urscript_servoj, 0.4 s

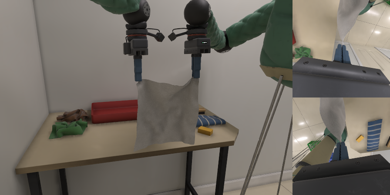R joints 65 19 -86 135 73 -99 52, 381 96 293, -8 4 -100, 88 -47 -9, 2. L joints 105 64 -124 140 82 -76 -43, 478 280 291, -8 4 -100, -88 46 9, 2. Torso joints 865. Base. Camera -55 697 417, 73 -62 -28, -65 -76 0
servoj([1.1430, 0.3231, -1.4980, 2.3559, 1.2822, -1.7335, 0.9044]) # right
rq_move(251) # right
servoj([1.8305, 1.1211, -2.1564, 2.4388, 1.4302, -1.3213, -0.7550]) # left
rq_move(251) # left
set_torso([0.865])
set_base([0.000, 0.000, 0.0000])

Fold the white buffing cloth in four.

servoj([1.1432, 0.3232, -1.4981, 2.3559, 1.2822, -1.7334, 0.9035]) # right
rq_move(255) # right
rq_move(255) # left
set_base([0.000, 0.000, -0.0001])
